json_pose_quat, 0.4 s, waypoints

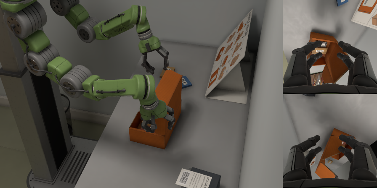R 589 -259 202, 14 31 -94, -93 -27 -23, 49, tips 18 -33 147, 18 32 147, -18 33 147, -18 -33 146. L 494 78 204, 37 -12 -92, 91 25 34, 43, tips 18 30 147, 18 -29 147, -18 -29 147, -18 29 146. Base. Camera 867 -1279 1253, -24 72 -65, 96 29 -4
{"right": {"position": [0.589, -0.259, 0.202], "rotation": [0.169, -0.797, 0.578, 0.037], "gripper": 0.049, "thumb": [0.018, -0.033, 0.147], "index": [0.018, 0.032, 0.147], "middle": [-0.018, 0.033, 0.147], "ring": [-0.018, -0.033, 0.146]}, "left": {"position": [0.494, 0.078, 0.204], "rotation": [0.189, 0.609, 0.768, 0.069], "gripper": 0.043, "thumb": [0.018, 0.030, 0.147], "index": [0.018, -0.029, 0.147], "middle": [-0.018, -0.029, 0.147], "ring": [-0.018, 0.029, 0.146]}, "base": [0.000, 0.000, 0.000]}

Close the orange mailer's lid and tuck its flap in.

{"right": {"position": [0.590, -0.258, 0.202], "rotation": [0.169, -0.795, 0.582, 0.038], "gripper": 0.050, "middle": [-0.018, 0.032, 0.147], "ring": [-0.018, -0.032, 0.147]}, "left": {"position": [0.562, 0.123, 0.193], "rotation": [0.118, 0.596, 0.793, -0.053], "gripper": 0.050, "thumb": [0.019, 0.032, 0.147], "index": [0.018, -0.033, 0.147], "middle": [-0.018, -0.032, 0.147], "ring": [-0.018, 0.033, 0.146]}, "base": [0.000, -0.001, 0.000]}
